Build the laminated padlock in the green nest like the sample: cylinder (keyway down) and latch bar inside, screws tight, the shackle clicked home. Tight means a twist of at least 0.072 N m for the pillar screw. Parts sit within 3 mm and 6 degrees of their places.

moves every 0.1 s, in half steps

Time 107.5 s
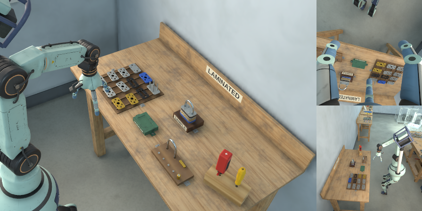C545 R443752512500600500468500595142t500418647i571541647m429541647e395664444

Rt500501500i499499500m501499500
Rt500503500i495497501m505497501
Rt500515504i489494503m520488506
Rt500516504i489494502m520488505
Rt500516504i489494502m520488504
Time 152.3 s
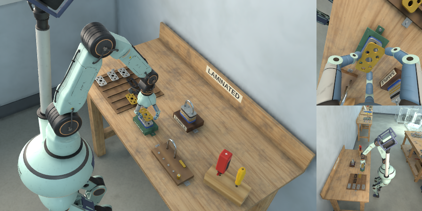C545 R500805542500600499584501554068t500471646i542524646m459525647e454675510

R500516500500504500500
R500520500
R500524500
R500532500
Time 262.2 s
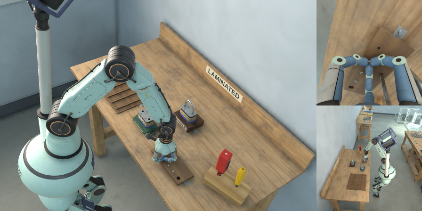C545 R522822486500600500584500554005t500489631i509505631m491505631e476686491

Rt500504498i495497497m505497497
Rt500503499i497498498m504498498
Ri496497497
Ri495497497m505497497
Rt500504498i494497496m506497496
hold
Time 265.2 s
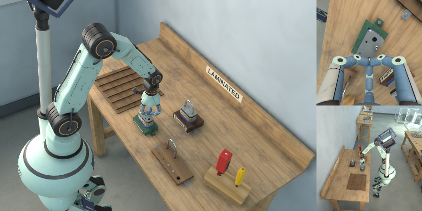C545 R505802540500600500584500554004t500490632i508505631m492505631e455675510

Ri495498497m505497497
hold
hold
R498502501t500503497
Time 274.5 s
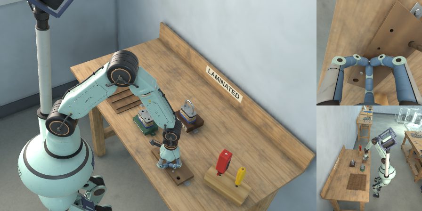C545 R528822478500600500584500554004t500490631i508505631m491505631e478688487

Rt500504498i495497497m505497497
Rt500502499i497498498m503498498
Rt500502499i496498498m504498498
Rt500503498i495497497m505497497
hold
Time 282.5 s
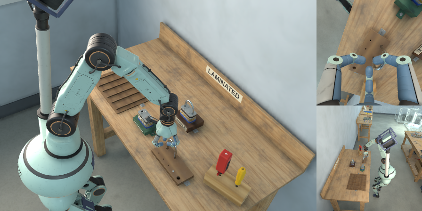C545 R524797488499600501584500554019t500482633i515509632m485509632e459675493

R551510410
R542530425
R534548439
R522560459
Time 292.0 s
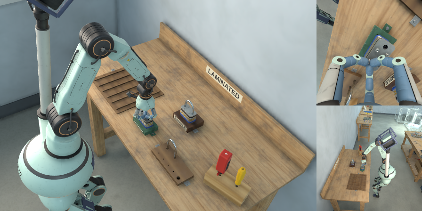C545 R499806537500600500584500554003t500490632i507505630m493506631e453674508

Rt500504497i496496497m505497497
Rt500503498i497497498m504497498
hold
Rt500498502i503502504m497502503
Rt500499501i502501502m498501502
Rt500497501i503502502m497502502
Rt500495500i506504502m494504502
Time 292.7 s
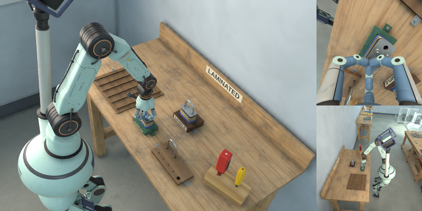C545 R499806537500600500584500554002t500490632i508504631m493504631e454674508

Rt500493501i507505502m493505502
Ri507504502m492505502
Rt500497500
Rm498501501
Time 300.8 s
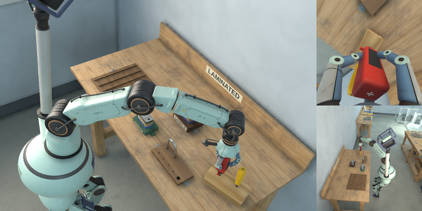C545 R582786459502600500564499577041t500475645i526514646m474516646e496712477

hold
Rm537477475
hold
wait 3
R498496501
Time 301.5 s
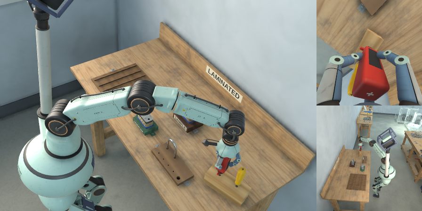C545 R582786459502600500564499577041t500475646i525514646m474515646e496712477

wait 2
R500498500
hold
R500484500
R500460500
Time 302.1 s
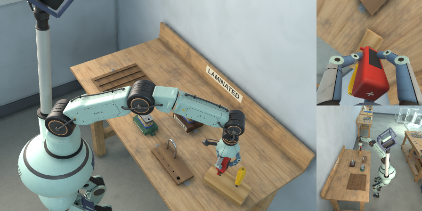C545 R582785459502600500564499577041t500475646i525514646m474515646e496711477

R498442499
R498432499
R493434506500502500500t500529485i463481475m538478475
R482442519
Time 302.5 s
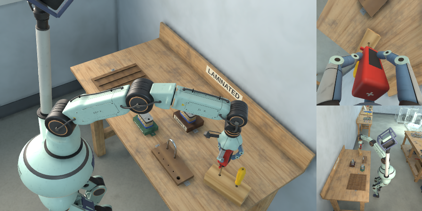C545 R582772459502600500564499577041t500475646i525514646m474515646e495709477

R464458536500506500500
R446472556500510500500
R433484567501512502500
R427490575501512502500
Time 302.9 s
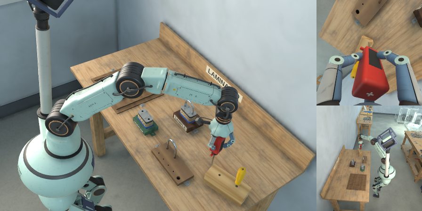C545 R573766468502600500568499573041t500475646i525515646m474515646e484694483

R425494576500514500500
R422494579500514500500
R423492578501514502500
R423492578501514502500
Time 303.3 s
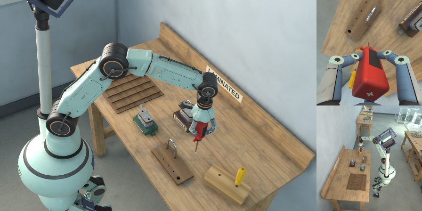C545 R555765487502600499576499565041t500475646i525515646m474515646e469681491

R425494576501512502500
R423494578501512502500
R423494578501514502500
R423494578501514502500
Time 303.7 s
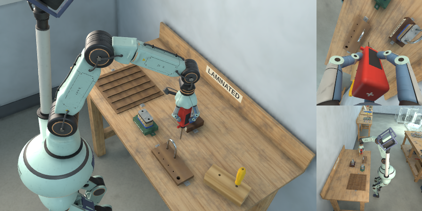C545 R539764504502600499582499557041t500475646i525515646m474515646e456673496

R423492578502514501500
R423492578502514499500
R425494578501512502500
R427494577501512502500
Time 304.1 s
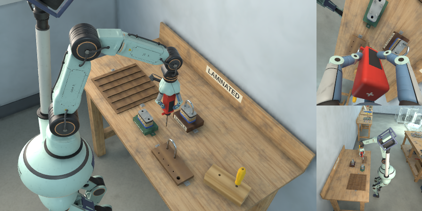C545 R525763520502600499587499549041t500475646i525515646m474515646e444669498

R429496575501512502500
R432498570502512501500t500528485i462482475m538479475
R441506559502510501500
R458514544501508502500
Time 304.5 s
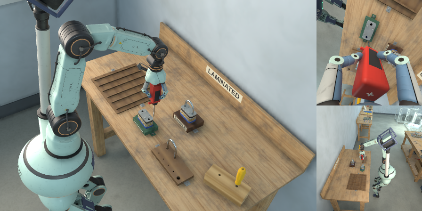C545 R508764537502600499591499541041t500475645i525515646m474515646e437667498

R476516527501506502500
R490508511
hold
R500498500
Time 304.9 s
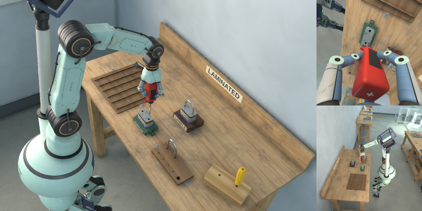C545 R505766540501600499592499538041t500475645i525515646m474515646e437667499

hold
hold
hold
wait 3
R500500500
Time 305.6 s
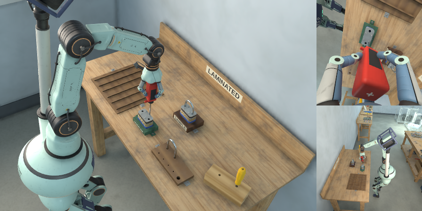C545 R505766540501600499592500538041t500475645i525515646m474515646e437667499

hold
hold
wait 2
R501500502
R501502502
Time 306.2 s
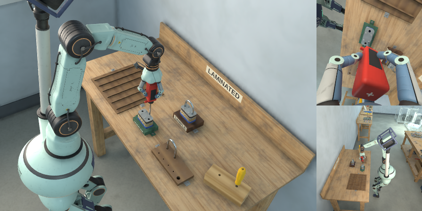C545 R505767541501600499592500538041t500475645i525515646m474515646e438667499

R501502502
R500504500
R500504500t500528486m539480474
R500504500
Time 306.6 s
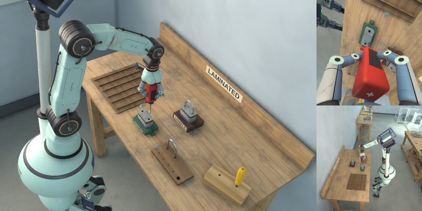C545 R505767541501600499592500538041t500475645i525515646m474516646e438667500

R500506500
R500508500
R500510500
hold
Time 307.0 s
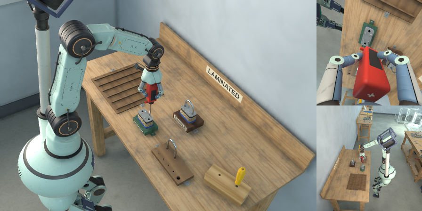C545 R505768541501600499592499538041t500475645i525515645m474516646e438667500

R498512499
hold
hold
R500510500
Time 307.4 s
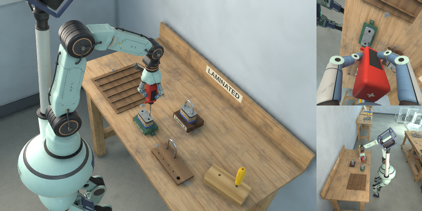C545 R505768541501600499592499538041t500475645i525515645m474516646e438667500

Rt500526486i461482474
hold
hold
hold
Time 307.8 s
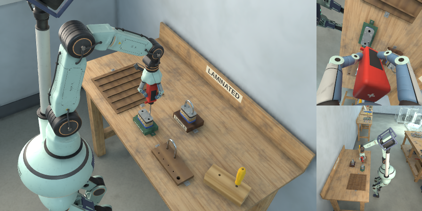C545 R505768541501600499592499538040t500476645i525516645m474516646e438667500

hold
hold
hold
R500510500
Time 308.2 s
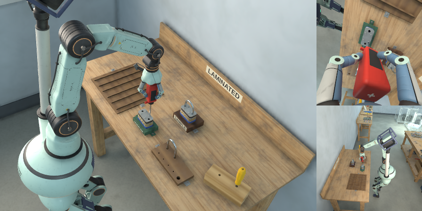C545 R505768541501600499592499538040t500476645i525516645m474516646e438667500

hold
hold
Rt500525488
hold
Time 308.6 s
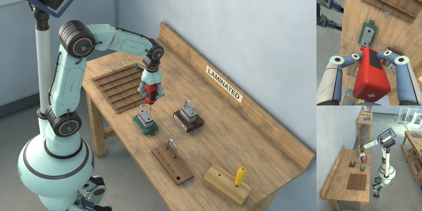C545 R505768541501600499592499538040t500476645i525516645m474516646e438667500

hold
hold
hold
hold
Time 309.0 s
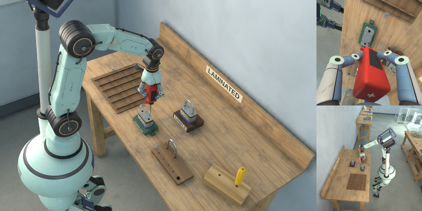C545 R505768541501600499592499538041t500476645i525516645m474516646e438667500

hold
R500508500500500500500
hold
hold
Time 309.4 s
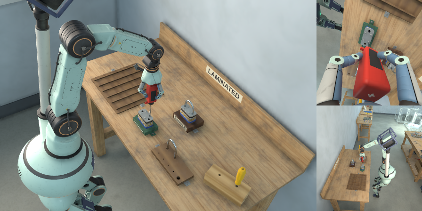C545 R505769541502600499592499539041t500476645i525516645m474516646e438667500

hold
R500508500
Rm540479473
hold
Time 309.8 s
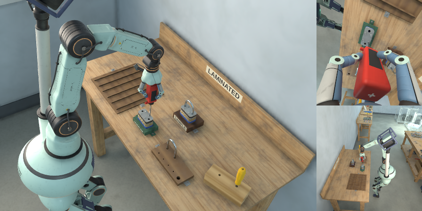C545 R505769541502600499592499539041t500476645i527514645m476518646e438667500

R498508501
Ri458486473m536475473
Ri454489473m531471474
Rt500523489i451493473m527467475
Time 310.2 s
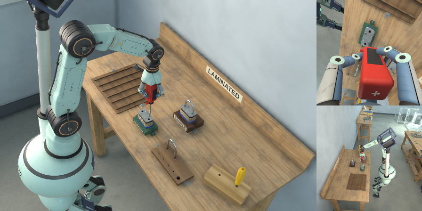C545 R505769541501600499592499540041t500477645i533508645m485523644e438667500

Ri450493473m526466475
Ri449494472m526465475
hold
Rt501523489i449495472m526465474
R500502500t501523489i448496471m526464474
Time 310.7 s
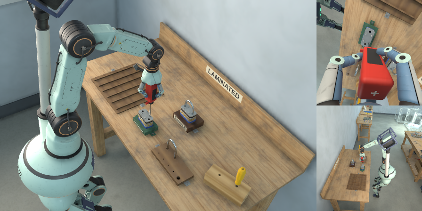C545 R505769541501600499591499540041t500476645i533509645m483522644e438667500

R500498500499502498500
R500498500499492498500t501523489i448498471m525463474
R499498498500480500500t501524489i447498471m525463474
R499498498500474500500t501524488i448498470m526463473
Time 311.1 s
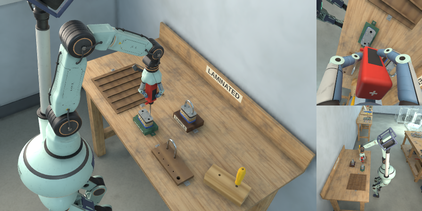C545 R505769541501600499585500552040t500476646i530512646m479518645e438667500

R499498498499474498500t501524488
R499498498499474498500t501525488i451495471m530466473
R501498498502472499500t501525488m532468473
R501498498502472499500t501525488i455491472m534470473
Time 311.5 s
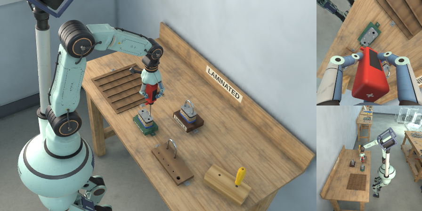C545 R505768541502600499571499571040t500475646i522518645m471512646e438667499

R502496499500474500500t501525487m537473472
R502496499500472500500t501525487i461488473m540476472
R502496499502472499500t501525487i463486474m542479472
R500494500502480499500t501525488i466484476m545482472
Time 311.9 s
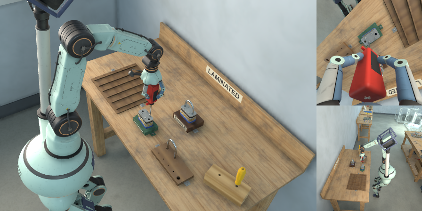C545 R505769541502600499554500584041t500476645i514522644m465506646e438667499

R500494500502486499500t501524488i469481476m547484471
R501494502502490499500i471480477m548486472
R501494502502494499500i472478477m548488473
Rt500523489i473477478m548489474
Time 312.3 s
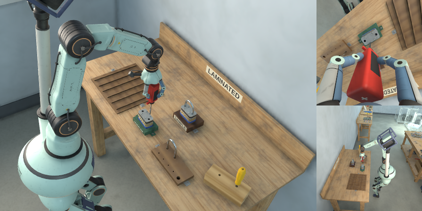C545 R505768541502600500548499588041t500476645i514521643m465506646e438667499

R499498498i473476478m549490473
Ri473476478m549491473
hold
R498498501i472476477m549491472
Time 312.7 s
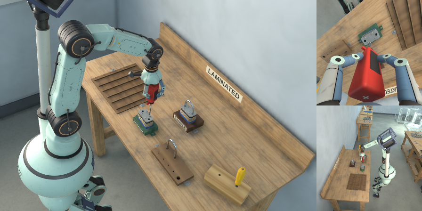C545 R505768541502600500548499588040t500476646i518519644m468510646e437667499

R494490502500508500500i471476477m549490471
R490482503500516500500t499524488m549488470
R486484504500524500500
R485492504500530500500t499524488i462480474m543484472
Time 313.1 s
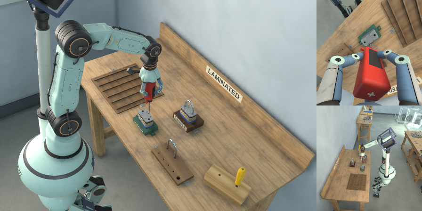C545 R503765541502600500559499580040t500476645i528513645m477517645e435666498

R483496505502534499500
R481498505502536499500i458483473m539480474
R479498506500536500500
R479496508500536500500
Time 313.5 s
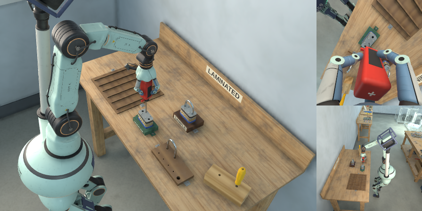C545 R499765543502600499579498562040t500476646i528513645m477517645e433666497

R479498508502536499500i458484472m539480473
R481498505502534499500
R484500502501528502500
R488502503501520502500t500523489i458485473m538480474
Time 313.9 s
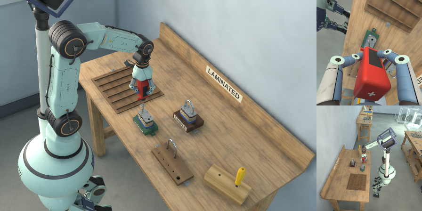C545 R495765544502600500591498542040t500476646i527513645m476516645e431665496

R494502502500512500500
R498500501
Ri457484472
hold
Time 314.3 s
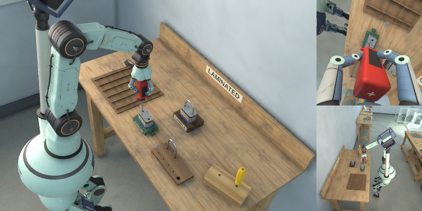C545 R494766544503600499592498539040t500476646i527514645m476515645e431665496

hold
R496500501i457484472m538482475
R494502502
hold
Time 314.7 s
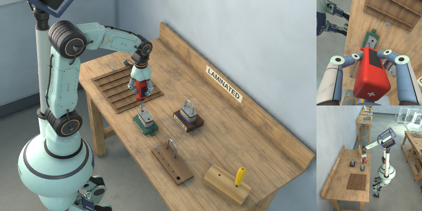C545 R494766544502600499592498539040t500476646i526514646m476515645e431665496

R500500500
R500502500
R500502500
R500504500
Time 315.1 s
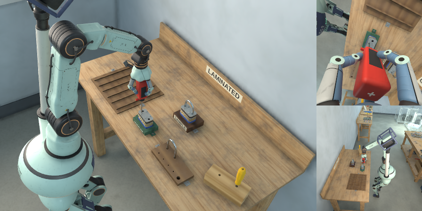C545 R494767544503600499592498539040t500476646i526514646m476515645e431665496

R500504500i457485471
R500504500
R500506500
R500510500t500522490i458485473
